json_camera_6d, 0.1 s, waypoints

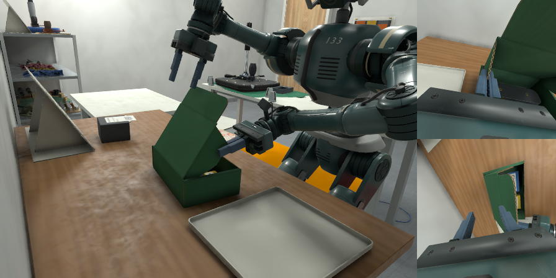R -68 -160 771, -32 93 16, 84 20 51, 55. L 33 29 706, -86 38 -34, -47 -33 82, 2. Base. Camera 399, 3 -94 -34
{"right": {"position": [-0.068, -0.160, 0.771], "rotation": [-0.447, -0.300, 0.843, 0.835, 0.198, 0.513], "gripper": 0.055}, "left": {"position": [0.033, 0.029, 0.706], "rotation": [-0.203, -0.865, -0.459, -0.466, -0.327, 0.822], "gripper": 0.002}, "base": [0.000, 0.000, 0.000]}

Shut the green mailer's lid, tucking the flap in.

{"right": {"position": [-0.050, -0.138, 0.778], "rotation": [-0.460, -0.301, 0.835, 0.826, 0.200, 0.527], "gripper": 0.055}, "left": {"position": [0.033, 0.033, 0.708], "rotation": [-0.221, -0.853, -0.473, -0.469, -0.332, 0.818], "gripper": 0.000}, "base": [0.000, 0.001, 0.000]}
